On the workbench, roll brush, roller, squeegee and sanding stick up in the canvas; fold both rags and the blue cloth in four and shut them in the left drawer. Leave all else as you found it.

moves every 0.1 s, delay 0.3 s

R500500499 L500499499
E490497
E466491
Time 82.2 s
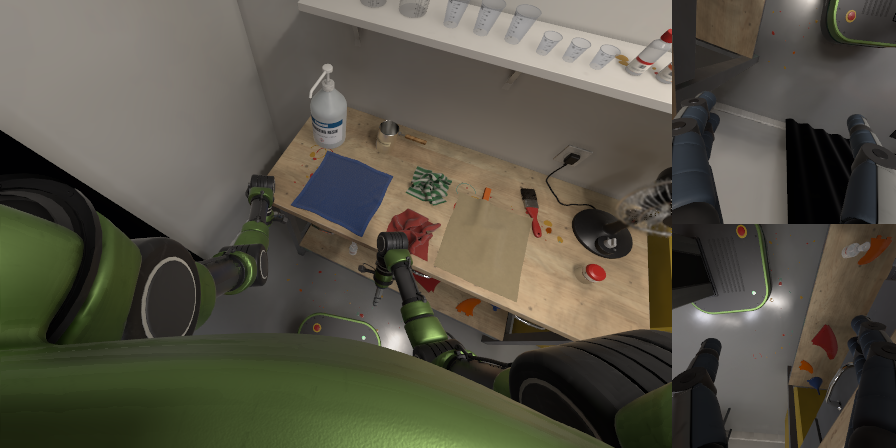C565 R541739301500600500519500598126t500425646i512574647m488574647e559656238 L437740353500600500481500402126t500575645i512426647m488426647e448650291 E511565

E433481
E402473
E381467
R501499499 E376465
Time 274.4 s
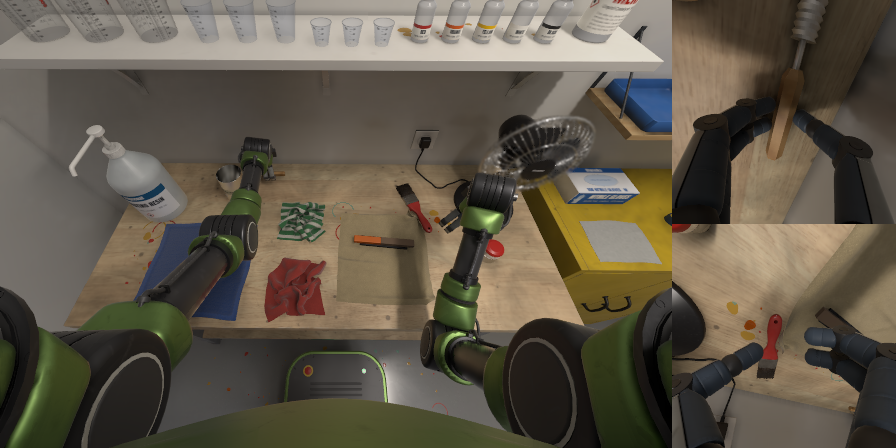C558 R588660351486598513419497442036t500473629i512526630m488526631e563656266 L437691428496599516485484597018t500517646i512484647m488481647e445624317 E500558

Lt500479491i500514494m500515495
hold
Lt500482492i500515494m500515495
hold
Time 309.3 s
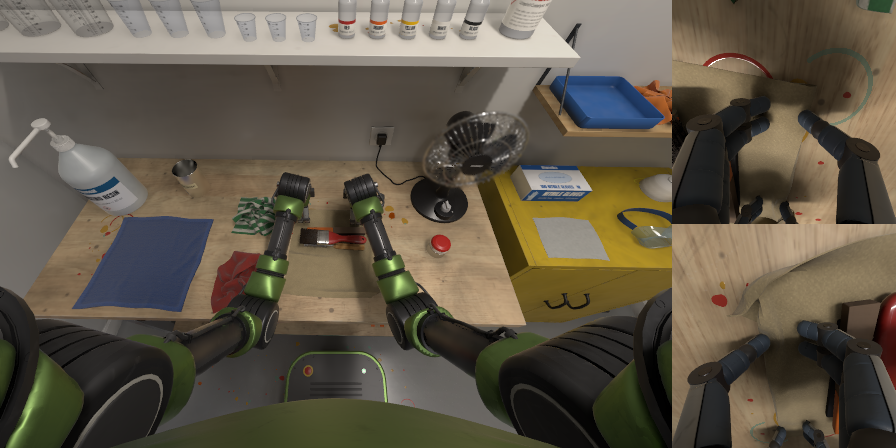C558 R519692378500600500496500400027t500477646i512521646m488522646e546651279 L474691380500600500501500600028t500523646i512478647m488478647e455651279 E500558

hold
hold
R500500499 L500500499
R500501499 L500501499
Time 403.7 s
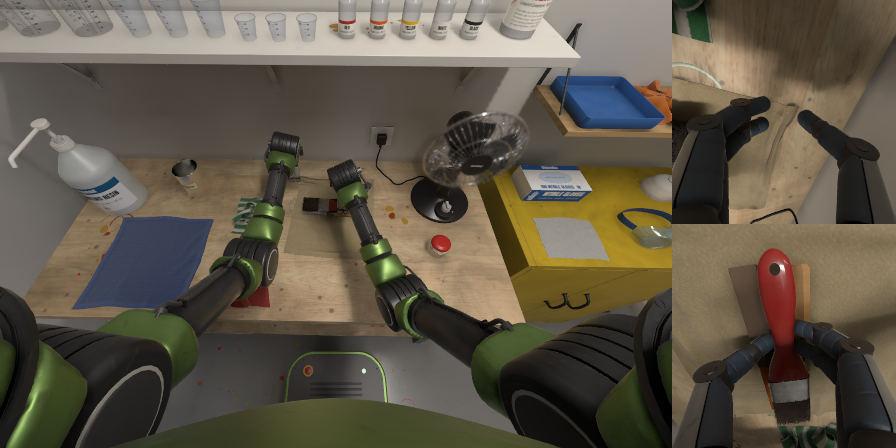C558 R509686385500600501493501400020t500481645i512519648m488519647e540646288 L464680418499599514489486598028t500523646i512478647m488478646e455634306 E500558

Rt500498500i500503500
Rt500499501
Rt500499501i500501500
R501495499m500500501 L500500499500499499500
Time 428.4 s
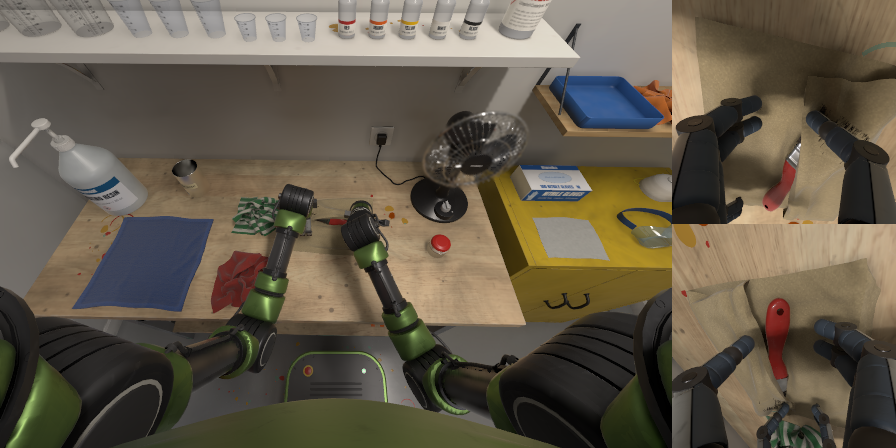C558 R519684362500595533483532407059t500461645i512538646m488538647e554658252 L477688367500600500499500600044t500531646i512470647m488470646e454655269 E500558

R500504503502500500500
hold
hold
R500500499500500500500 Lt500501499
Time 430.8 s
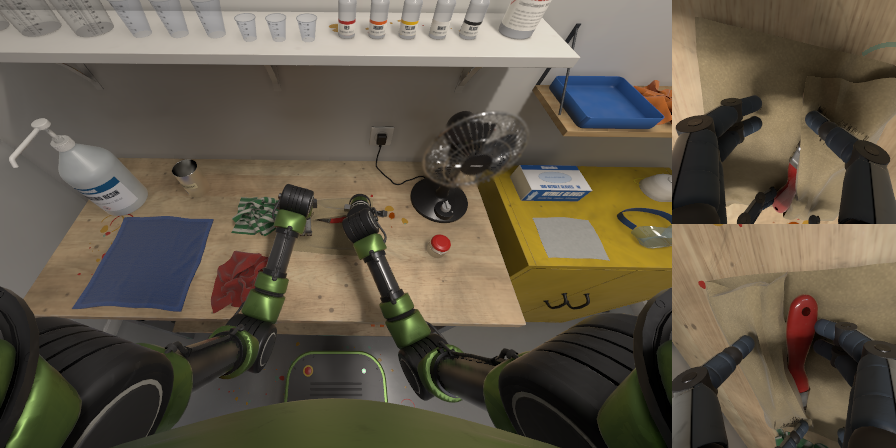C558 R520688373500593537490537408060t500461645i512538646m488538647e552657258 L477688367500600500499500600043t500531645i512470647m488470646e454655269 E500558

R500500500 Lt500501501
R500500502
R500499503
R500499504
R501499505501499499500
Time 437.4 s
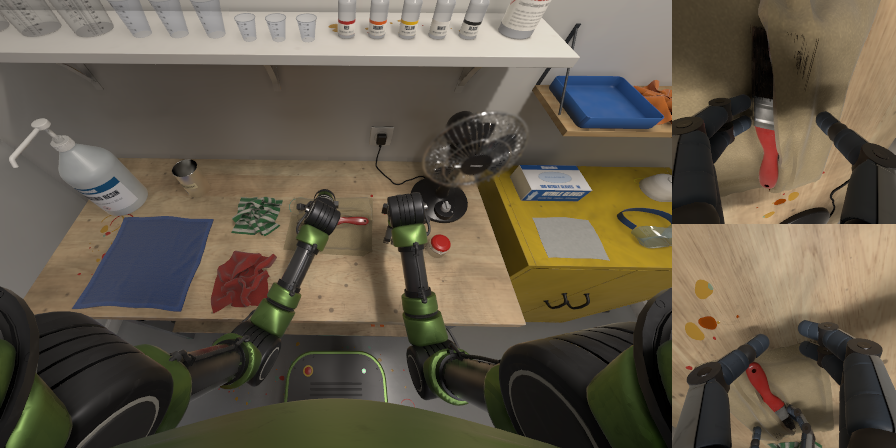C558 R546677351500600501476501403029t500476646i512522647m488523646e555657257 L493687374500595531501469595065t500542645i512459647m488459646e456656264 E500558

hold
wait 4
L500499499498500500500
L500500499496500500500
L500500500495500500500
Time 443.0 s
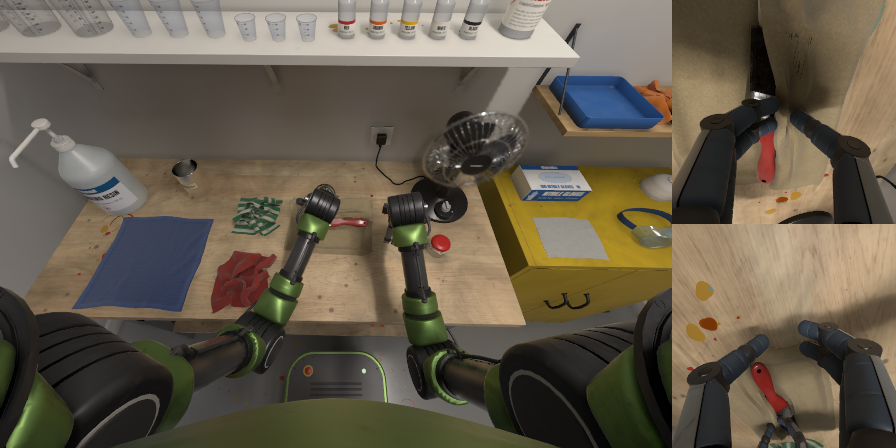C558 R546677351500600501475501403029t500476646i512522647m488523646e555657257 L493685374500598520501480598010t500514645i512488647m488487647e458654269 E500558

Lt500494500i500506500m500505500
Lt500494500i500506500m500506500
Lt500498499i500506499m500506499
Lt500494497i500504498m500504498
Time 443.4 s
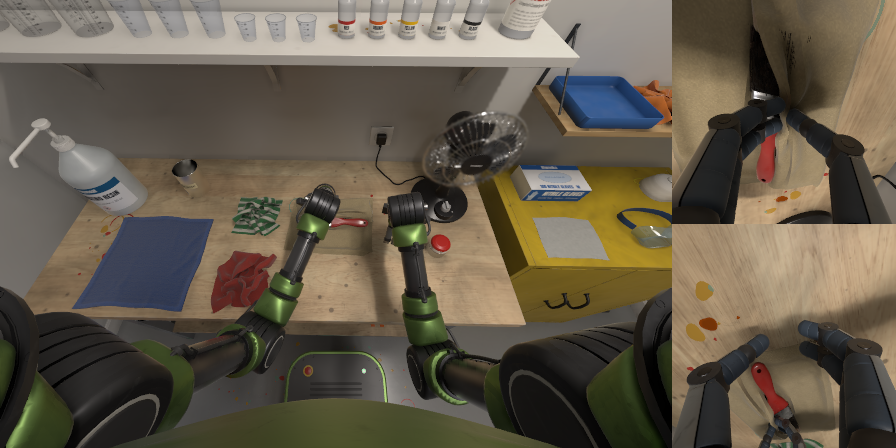C558 R546677351500600501475501403029t500476646i512522647m488523646e555657257 L493685374500598520501480598000t500510646i512493647m488493647e458654269 E500558

Lt500485493i500510495m500510495
Lt500477489i500515492m500515492
Lt500475487i500518491m500517491
hold
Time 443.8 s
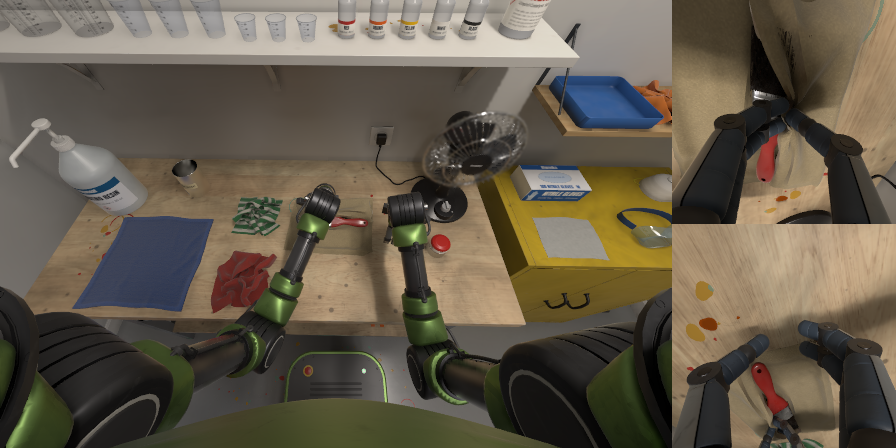C558 R546677351500600501475501403029t500476646i512522647m488523646e555657257 L493684374500598520501480598000t500510647i512496647m488496647e458654269 E500558

hold
Lt500480490i500514493m500514493
L499500499t500484493i500511495m500510495
L500497500t500489495i500508497m500507497
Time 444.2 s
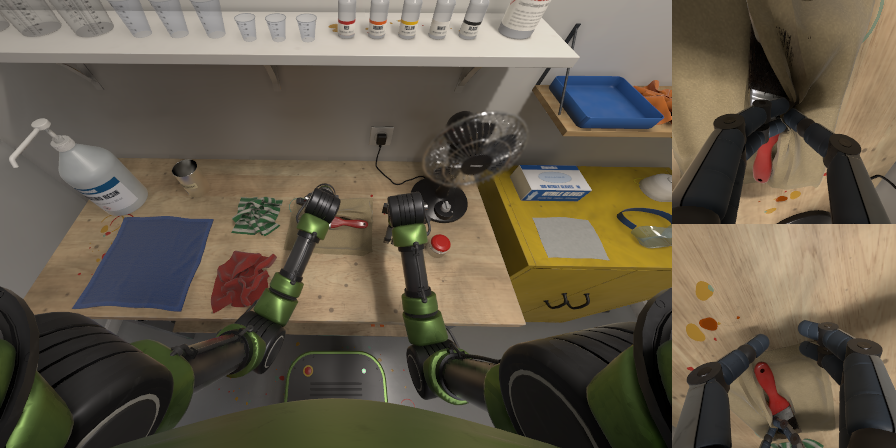C558 R546677351500600501475501403029t500476646i512522647m488523646e555657257 L493684374500598520501480598000t500508646i512497647m488496647e458654269 E500558

L500493501t500491497i500506498m500505498
L500487504499500500500t500490496
L500484506498500499500t500489496i500507497m500507497
L500483509t500489495i500508496
L500484511498500500500t500488494i500509496m500508496
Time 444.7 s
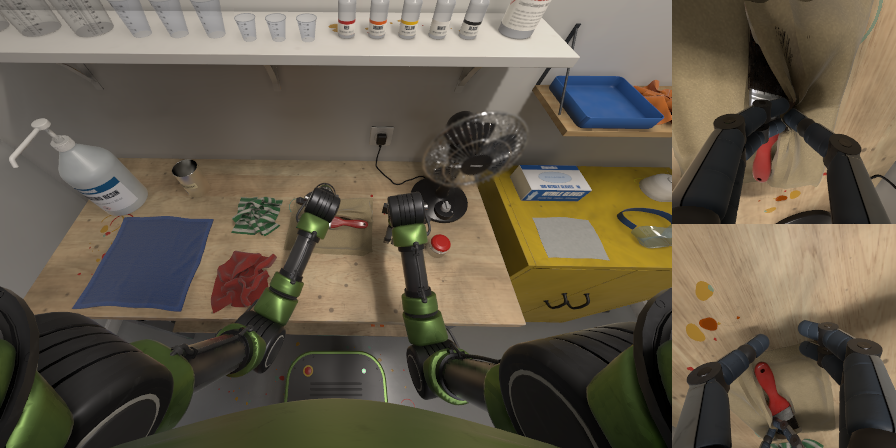C558 R546677351500600501475501403029t500476646i512522647m488523646e555657257 L493684374500598520501480598000t500509646i512496647m488495647e458654270 E500558

L499485513t500487494m500509496
L499486515498500500500t500486494i500510496
L499488515498500500500t500485493i500511495m500510495
L500489516498500500500m500511495
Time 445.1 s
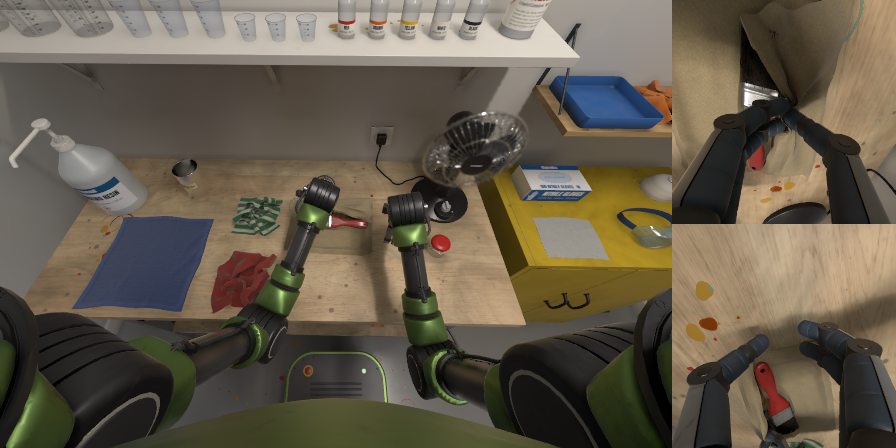C558 R546677351500600501475501403029t500476646i512522647m488523646e555657257 L494679377500598518501482598000t500508646i512496647m488495647e460652274 E500558

L500490516498500500500t500484492i500512494
L500491516498500500500t500483492i500513494m500512495
L500492517498500500500t500482491m500513494
L500492518498500500500i500514493
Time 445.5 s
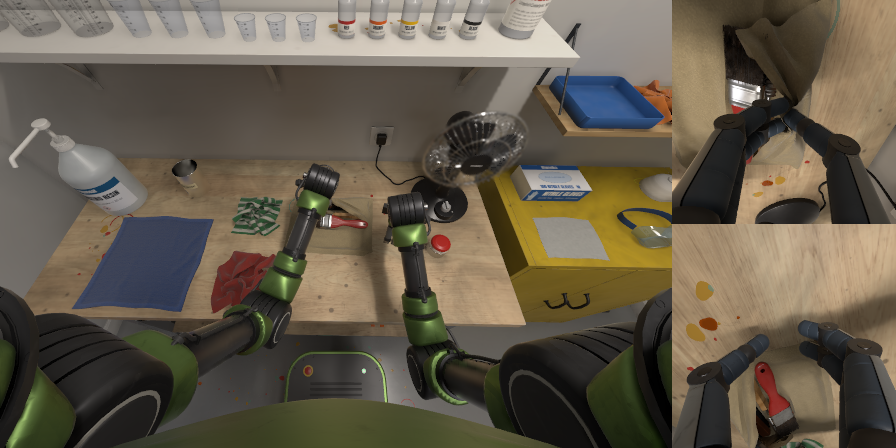C558 R546677351500600501475501403029t500476646i512522647m488523646e555657257 L493674383500599515501485599000t500508646i512496647m488495647e462650281 E500558

L500493518497500500500t500481490m500514493
L500494518t500480490i500515493
L500495518498500500500t500479489i500516492m500515493
L499497518498500500500m500516492
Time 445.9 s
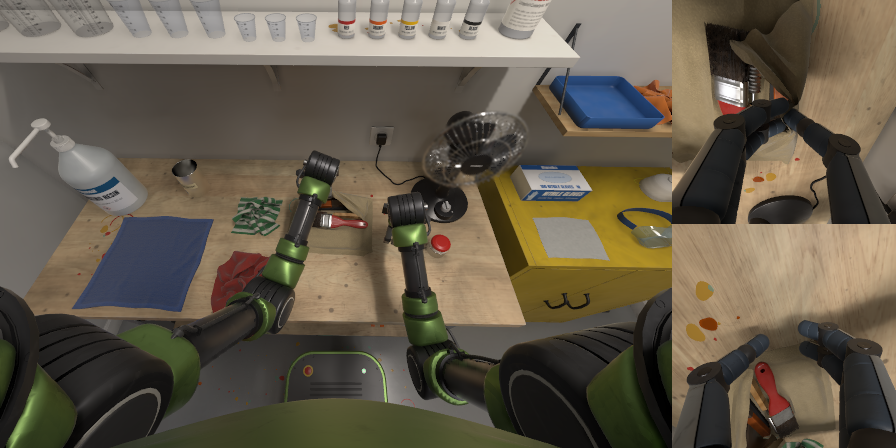C558 R546677351500600501475501403029t500476646i512522647m488523646e555657257 L494672389500599513501487599000t500508646i512496647m488495647e464646288 E500558

L499498518498500500500t500478488i500517491
L499499518498500500500t500477487i500518491m500517491
L500500518498500500500t500476487
L500502518498500500500t500476486i500519490m500518491
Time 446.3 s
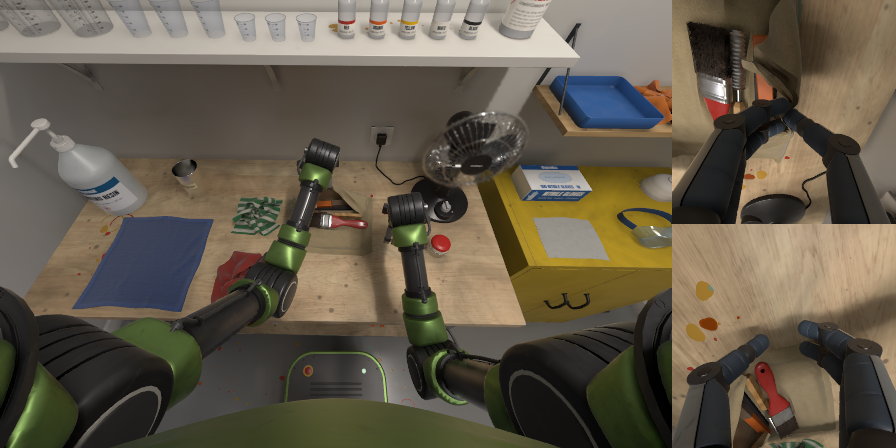C558 R546677351500600501475501403029t500476646i512522647m488523646e555657256 L494670396500600509501491600000t500508646i512496647m488495647e465641295 E500558

L500503518t500475485m500519490
L500503517499500500500t500474485i500520489
L500504515499500500500t500474485m500520490
L499503513499500500500t500473484i500521488m500520489
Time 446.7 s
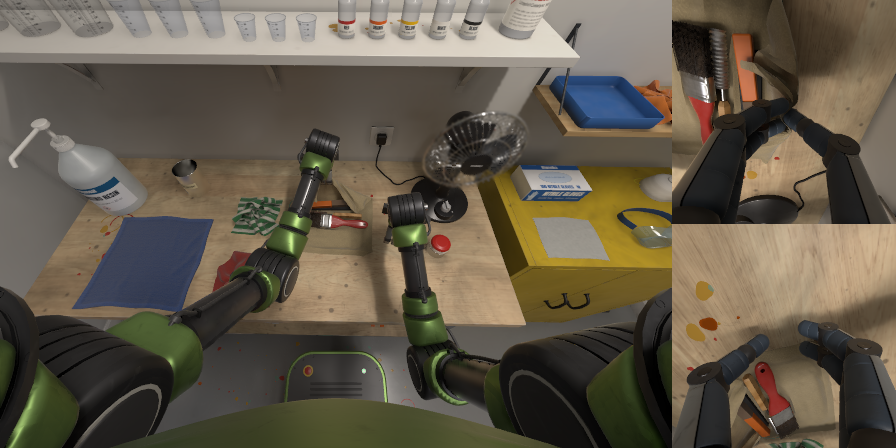C558 R546677351500600501475501403029t500476646i512522647m488523646e555657256 L494671402500600506501494600000t500508646i512496647m488495647e466636301 E500558

L499503510499500500500t500473483m500521488
L499502506t500472482i500522487m500522488
Lt500471482i500523487
hold
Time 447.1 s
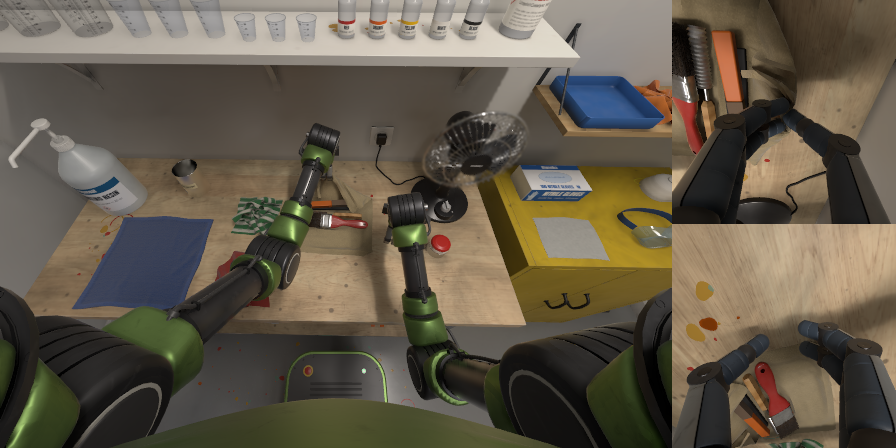C558 R546677351500600501475501403029t500476646i512522647m488523646e555657256 L494672408500600504501496600000t500508646i512496647m488495647e467632307 E500558

L500499499t500470481i500524486m500523487
Lt500470480m500524486
Lt500469479i500525485
Lm500525486
L500500500t500468478i500526484m500525485
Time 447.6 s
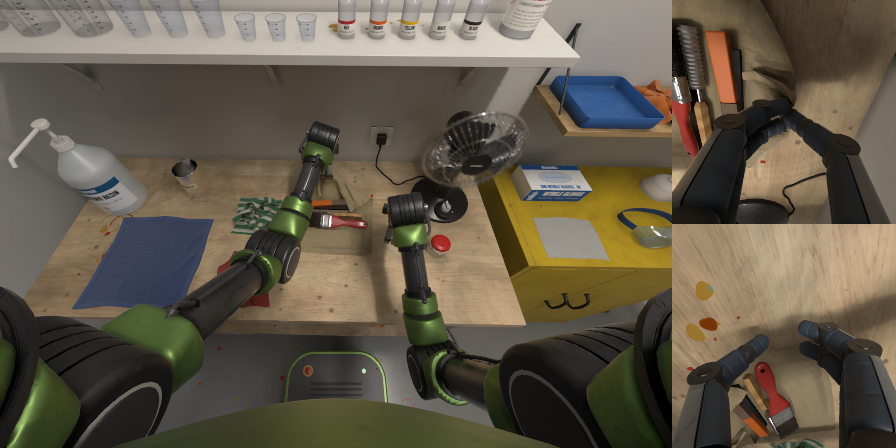C558 R546677351500600501475501403029t500476646i512522647m488523646e555657256 L494673410500600504501496600000t500507646i512497647m488496647e468630308 E500558

L499501503m500526485
L499503506
L499507510
L500509513501500499500
L500511514
L500512514
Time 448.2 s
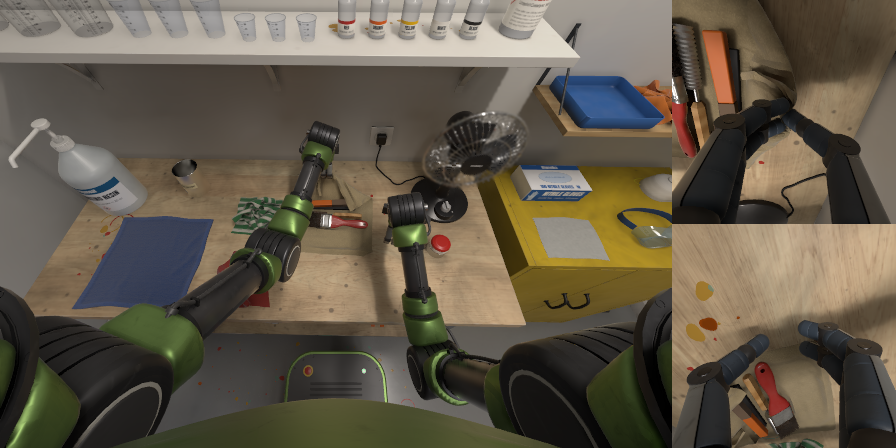C558 R546677351500600501475501403029t500476646i512522647m488523646e555657256 L494674411500600504501496600000t500507646i512497647m488496647e468629309 E500558

L500512513502499500500
L499513512
L499514511503500500500
L500514510
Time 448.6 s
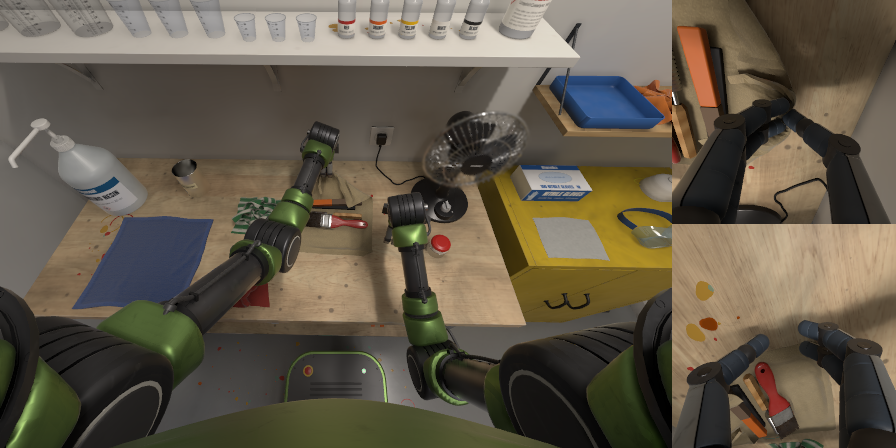C558 R546677351500600501475501403029t500476646i512522647m488523646e555657256 L494678416500600504501496600000t500507646i512497647m488496647e468625313 E500558

L500514508503500499500
L499512506
L499509504502500500500
L499506502
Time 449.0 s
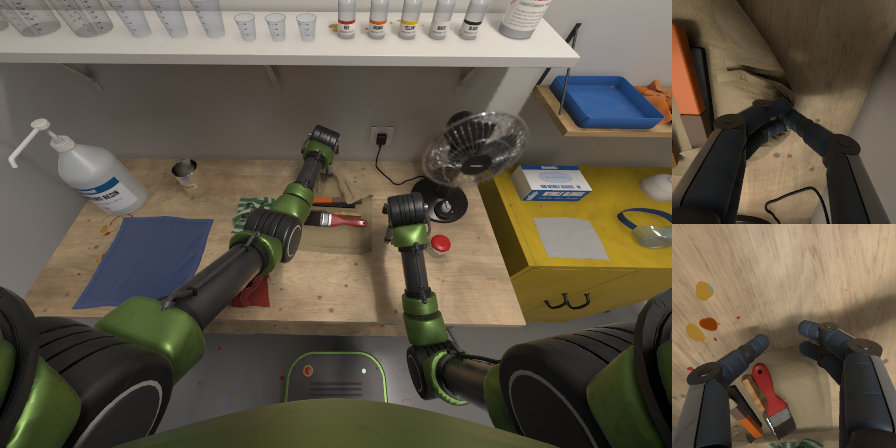C558 R546677351500600501475501403029t500476646i512522647m488523646e555657256 L494683421500600506500494600000t500507646i512497647m488496647e469620317 E500558

hold
hold
hold
hold
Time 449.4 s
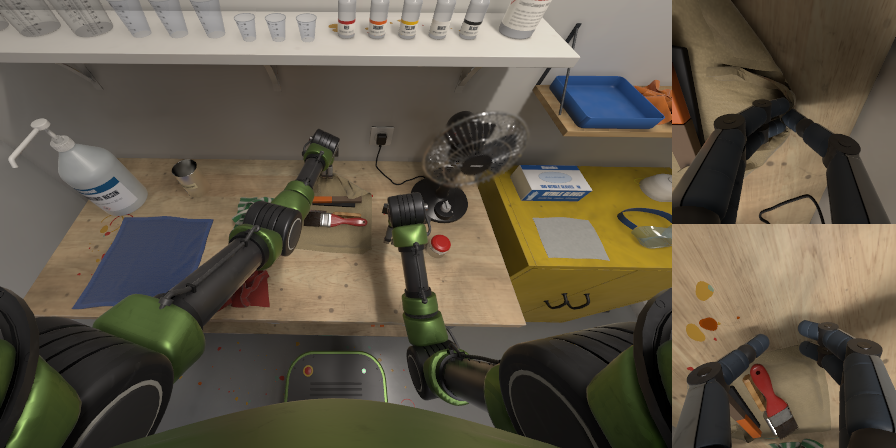C558 R546677351500600501475501403029t500476646i512522647m488523646e555657256 L494687423500600508500492600000t500507646i512497647m488496647e469617319 E500558

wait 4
Lt500469479i500525485m500524486
Lt500482488i500512492m500512492
L499498499t500503497i500492498m500493498
Lt500516500i500483500m500482500
Lt500519501i500480501m500481501
L499499498t500515502
Lt500505501i500493501m500495501
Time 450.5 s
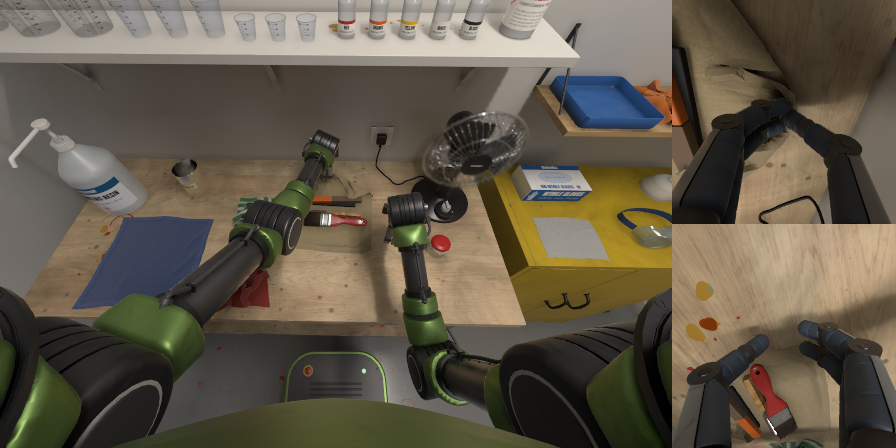C558 R546677351500600501475501403029t500476646i512522647m488523646e555657256 L494687423500600508500492600000t500507644i512495645m488494645e469617319 E500558

Li500499500
hold
hold
L499498498
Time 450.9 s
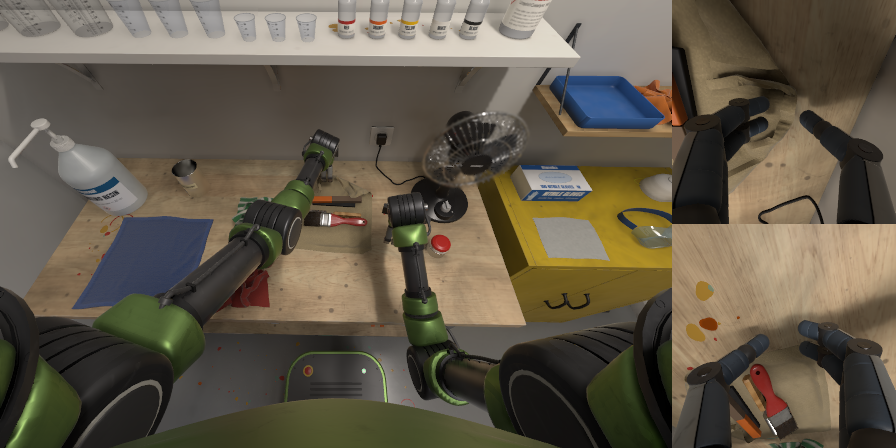C558 R546677351500600501475501403029t500476646i512522647m488523646e555657256 L494687423500600509500491600031t500525645i512477647m488476646e469617319 E500558

hold
L499497498
hold
hold
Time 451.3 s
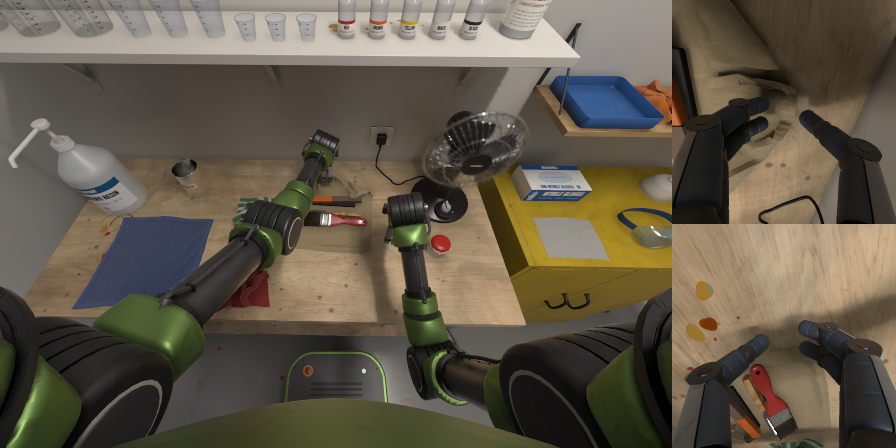C558 R546677351500600501475501403029t500476646i512522647m488523646e555657256 L494687423500600509500491600030t500524646i512477646m488477647e469617319 E500558

hold
L500498499
hold
hold
L499498498
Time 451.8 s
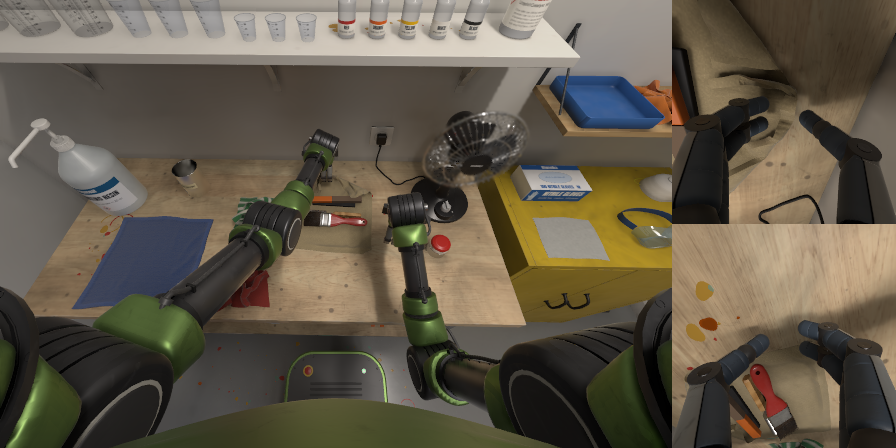C558 R546677351500600501475501403029t500476646i512522647m488523646e555657256 L493687423500600509500491600030t500524646i512477646m488477647e469617319 E500558

hold
hold
hold
L499496497501498500500
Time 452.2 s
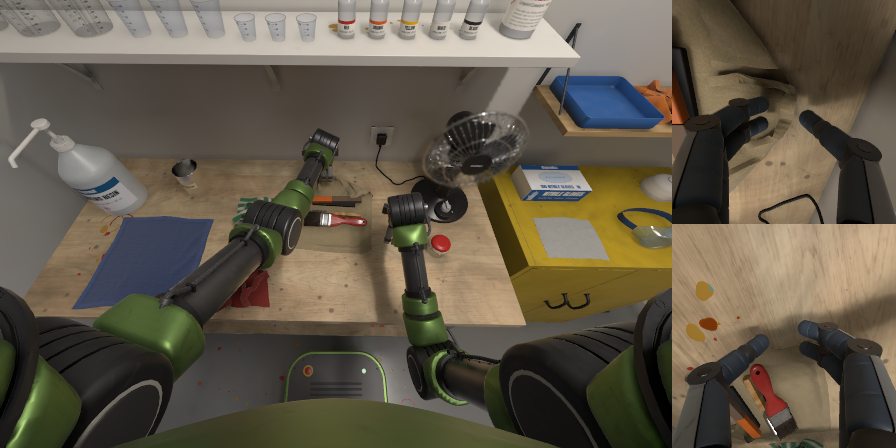C558 R546677351500600501475501403029t500476646i512522647m488523646e555657256 L494686423500600509500491600030t500524646i512477646m488477647e469617319 E500558

L499492496502497500500
L499488494504494501500
L498487492505491501500
L497490489507488501500
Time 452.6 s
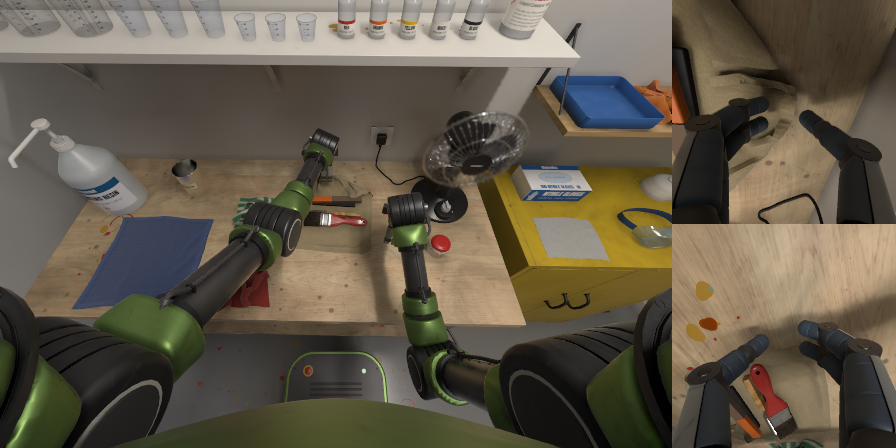C558 R546677351500600501475501403029t500476646i512522647m488523646e555657256 L493686423500600509499491600030t500524646i512477646m488477647e469618318 E500558

L497495486507485502500
L496499483508484502500
L495501482508483502500
L494503482507483502500
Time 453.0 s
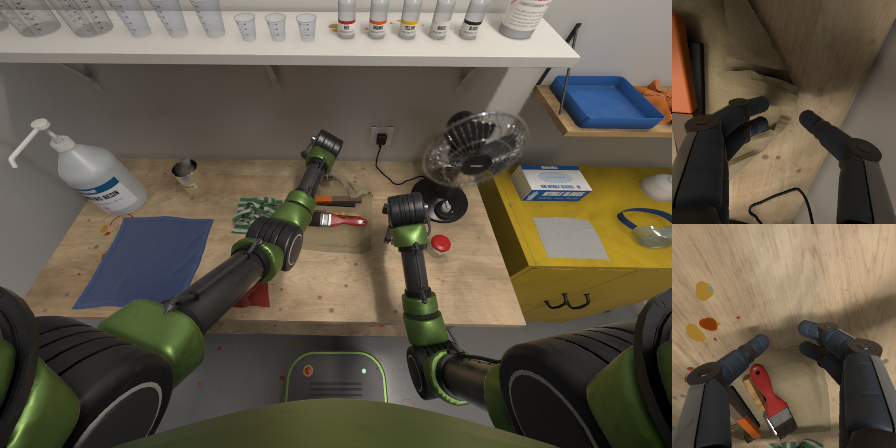C558 R546677351500600501475501403029t500476646i512522647m488523646e555657256 L493682421498599516488484598030t500524646i512477646m488477647e469624313 E500558

L493504483507483502500
L493506486507485503500
L494509489506487503500
L496511492505490502500
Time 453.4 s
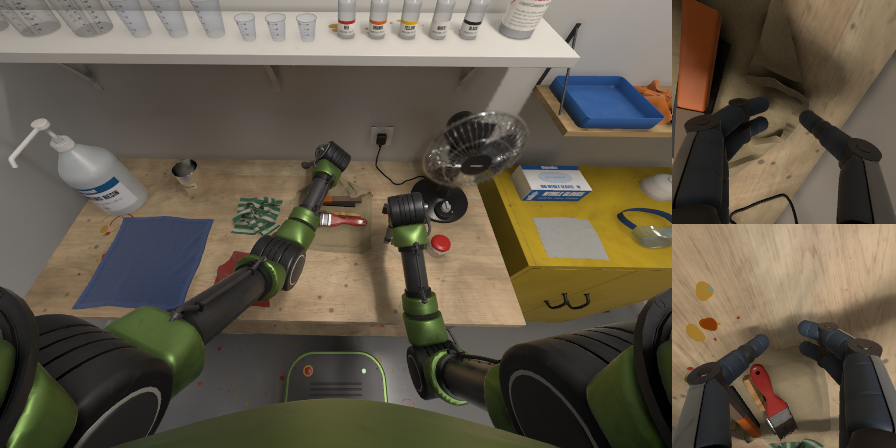C558 R546677351500600501475501403029t500476646i512522647m488523646e555657256 L491683415492597523469475592030t500524646i512477646m488477647e470632306 E500558

L497511494504493502500
L498510496503495501500
L498507498502497501500
L498504498
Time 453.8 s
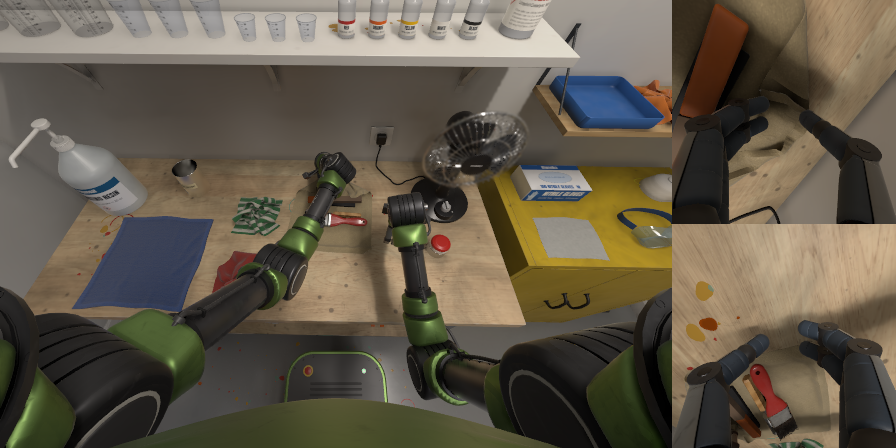C558 R546677351500600501475501403029t500476646i512522647m488523646e555657256 L489686412485595528456468584030t500524646i512477646m488477647e471635302 E500558

hold
hold
hold
L497499501500499500500
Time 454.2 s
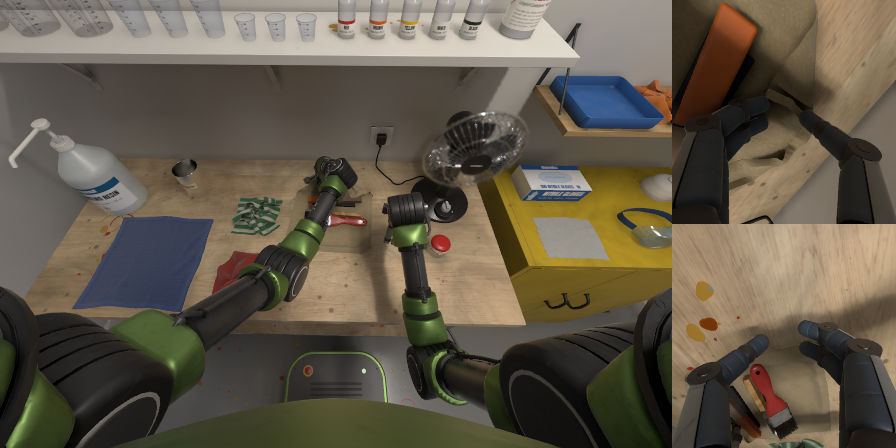C558 R546677351500600501475501403029t500476646i512522647m488523646e555657256 L488689411483594530454465582030t500524646i512477646m488477647e472635301 E500558

L494499503
L490499506
L488499508
L486499509
L486499509
L485499509
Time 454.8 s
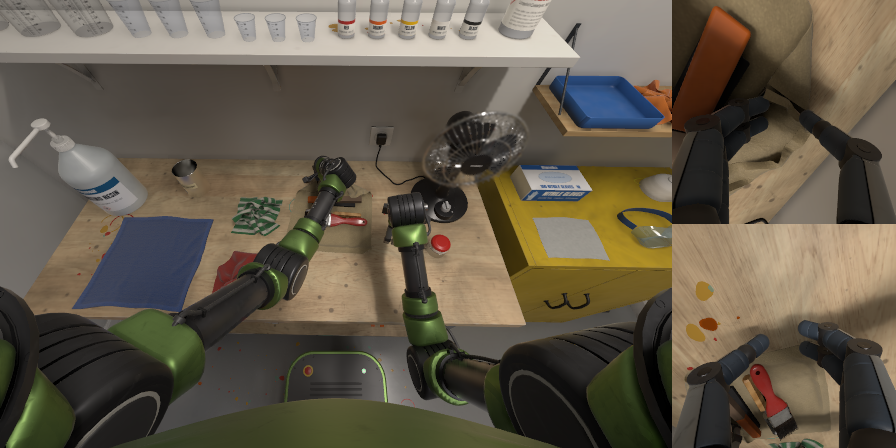C558 R546677351500600501475501403029t500476646i512522647m488523646e555657256 L487689413483594530453465581030t500524646i512477646m488477647e471635302 E500558

L486499509
L486499509
L486498509
L486499509
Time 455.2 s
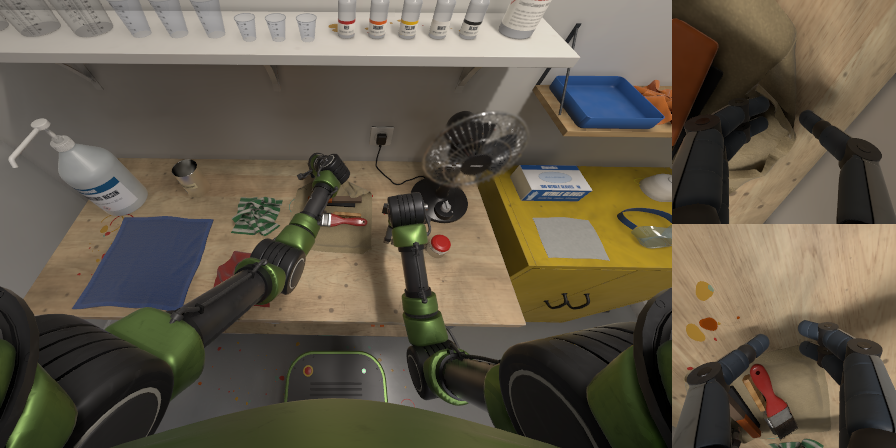C558 R546677351500600501475501403029t500476646i512522647m488523646e555657256 L482689416483594530453466581030t500524646i512477646m488477647e470633304 E500558

L486499509
L486499510
L486499510500501500500
L487499509
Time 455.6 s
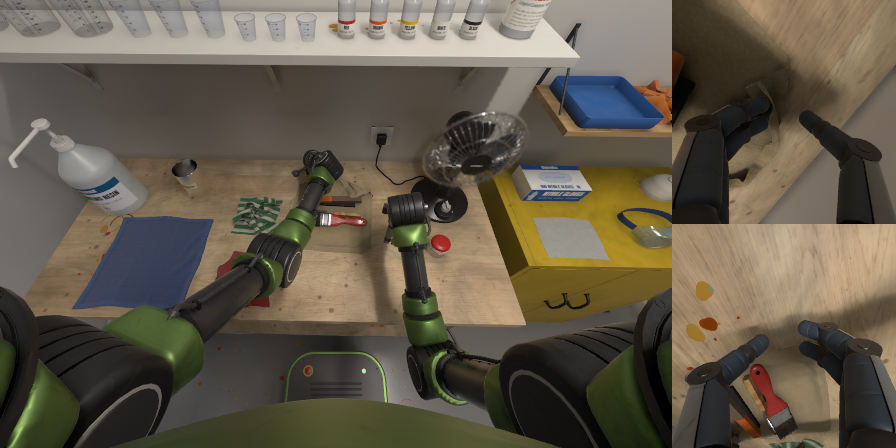C558 R546677351500600501475501403029t500476646i512522647m488523646e555657256 L477689420483594530453466581030t500524646i512477646m488477647e468631307 E500558

L487498509501501500500
L486498509501501500500
L486499509
L486499509501501500500
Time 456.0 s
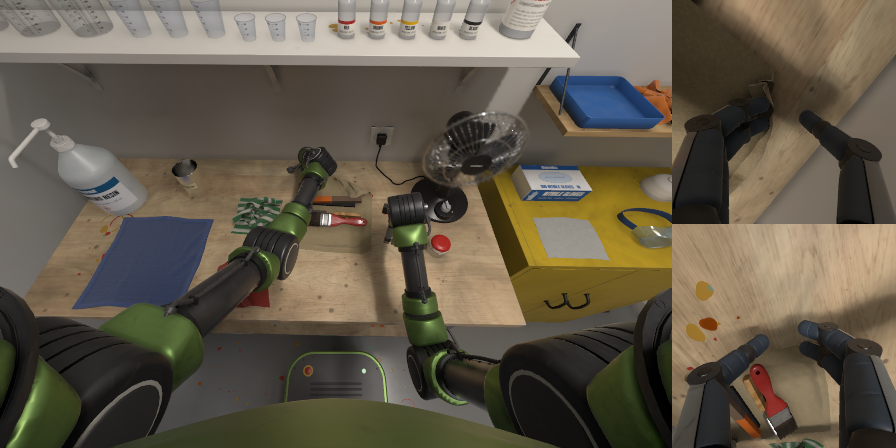C558 R546677351500600501475501403029t500476646i512522647m488523646e555657256 L473689424483594530454466582030t500524646i512477646m488477647e466628310 E500558

L487499510501501500500
L488499509
L490499507500501500500
L492498505
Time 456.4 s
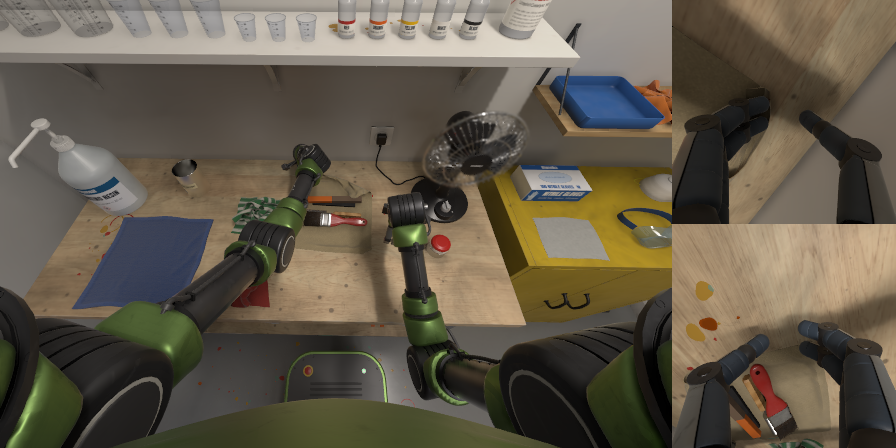C558 R546677351500600501475501403029t500476646i512522647m488523646e555657256 L468689427483594531455465582030t500524646i512477646m488477647e465626313 E500558

L493498503
L496498502501501500500
hold
Lm500501499
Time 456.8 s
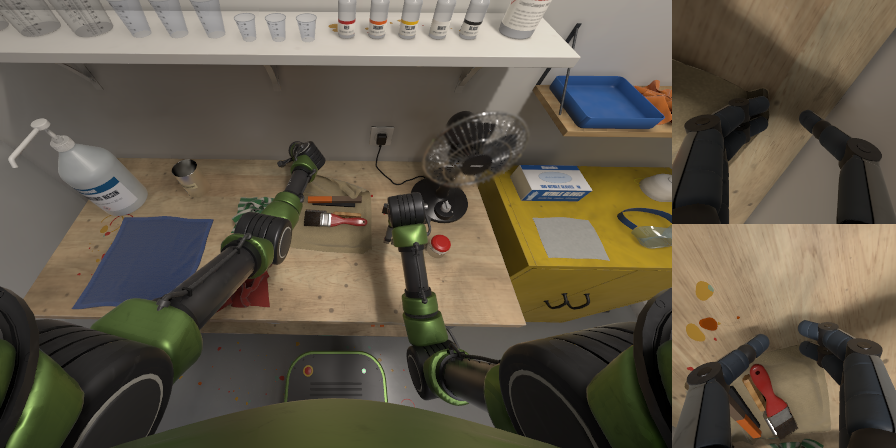C558 R546677351500600501475501403029t500476646i512522647m488523646e555657256 L464689430483594531456465582031t500524646i512477646m488477647e463623316 E500558

hold
hold
hold
L499499498
R497498502 L499497498m500502500
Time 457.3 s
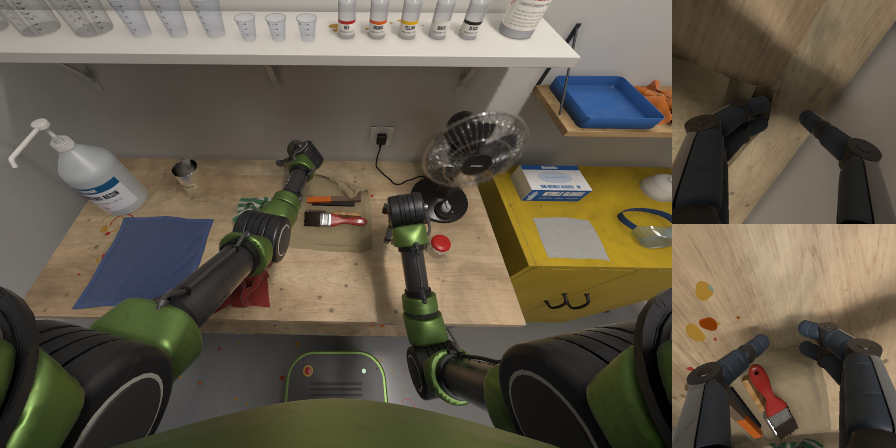C558 R546677351500600501475501403029t500476646i512522647m488523646e555657256 L464689431484593532456464583031t500524646i512477646m488476646e463622317 E500558

R493497507502499500500 L499494497499501500500
R488495513503499499500 L498490497498502500500
R483495520504498499500 L497487495497503499500
R480494525504498499500 L497486494497504499500
R479495527504498499500 L497487492496504498500m500499500
R479496527504499499500 L497488492496504498500m500499500
